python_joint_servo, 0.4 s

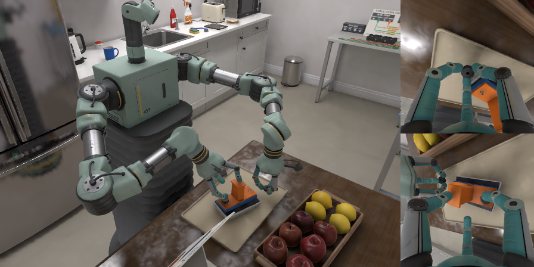R joints 72 37 -74 124 -148 88 15, 497 -45 111, 41 42 -81, -58 -57 -59, 63, tips 0 -40 147, 35 20 146, -34 20 146. L joints 85 18 -91 75 -127 104 -14, 579 84 55, 0 0 -100, 79 -62 0, 20, tips 0 19 146, 15 -9 146, -15 -9 146. Torso joints 430. Base. Camera 910 -664 798, -55 63 -55, 76 65 -1
right.servo_j([1.256, 0.641, -1.294, 2.162, -2.576, 1.528, 0.253])
right.gripper.move(0.063)
right.move_thumb(0.000, -0.040, 0.147)
right.move_index(0.035, 0.020, 0.146)
right.move_middle(-0.034, 0.020, 0.146)
left.servo_j([1.491, 0.315, -1.584, 1.307, -2.213, 1.823, -0.245])
left.gripper.move(0.020)
left.move_thumb(0.000, 0.019, 0.146)
left.move_index(0.015, -0.009, 0.146)
left.move_middle(-0.015, -0.009, 0.146)
torso.move(0.430)
base.move(0.000, 0.000, 0.000)

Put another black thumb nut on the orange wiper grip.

right.servo_j([1.265, 0.640, -1.291, 2.162, -2.568, 1.534, 0.252])
right.gripper.move(0.064)
right.move_thumb(0.000, -0.040, 0.146)
right.move_index(0.035, 0.020, 0.147)
left.servo_j([1.564, 0.254, -1.582, 1.428, -2.180, 1.883, -0.278])
left.gripper.move(0.005)
left.move_thumb(0.000, 0.004, 0.139)
left.move_index(-0.003, 0.002, 0.135)
left.move_middle(0.004, 0.002, 0.135)
torso.move(0.426)
